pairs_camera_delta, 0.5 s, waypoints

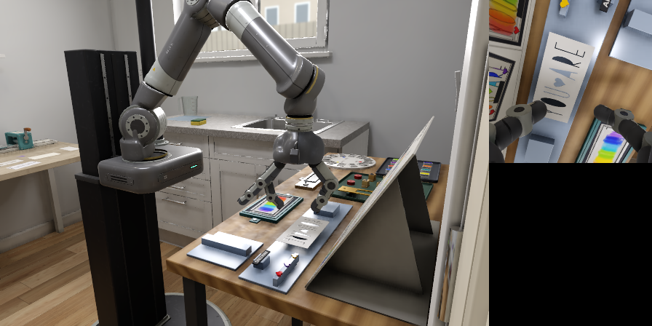R 122 96 793, 2 97 26, -96 -6 28, 61, tips 0 -43 168, 30 123 159, 0 41 170, -30 122 159. Camera 379, -2 -97 -26

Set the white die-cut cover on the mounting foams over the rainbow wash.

position x=+13 y=+12 z=-21 rotation rx=+0.1 ry=+14.3 rz=+3.2 grip=+1 thumb thumb_x=+0 thumb_y=+0 thumb_z=+0 index index_x=+0 index_y=+3 index_z=-3 middle middle_x=+0 middle_y=+0 middle_z=+0 ring ring_x=+0 ring_y=+3 ring_z=-3
